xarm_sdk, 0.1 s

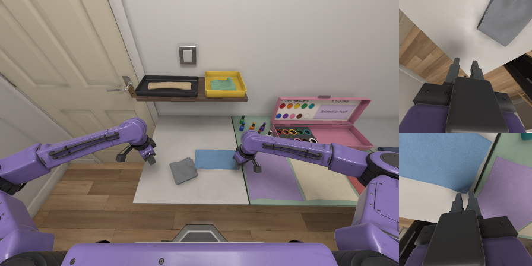R 444 -209 43, 0 0 -100, 45 -89 0, 17. L 435 229 122, 1 0 -100, -76 -65 0, 30. Base. Head 0 50. Camera 127 0 679, 64 0 -77, 0 -100 0
right.set_servo_cartesian([443.8, -209.5, 43.4, -180.0, -0.1, 27.0])
right.set_gripper_position(153)
left.set_servo_cartesian([435.3, 229.4, 122.5, -179.7, -0.2, -49.6])
left.set_gripper_position(267)
base.move(0.0, 0.0, 0.0)
head.move(-0.1, 49.9)

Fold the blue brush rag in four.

right.set_servo_cartesian([454.9, -209.6, 52.3, -179.5, -0.3, 18.5])
right.set_gripper_position(244)
left.set_servo_cartesian([435.3, 229.5, 122.4, -179.7, -0.2, -49.6])
base.move(0.2, 0.0, 0.0)
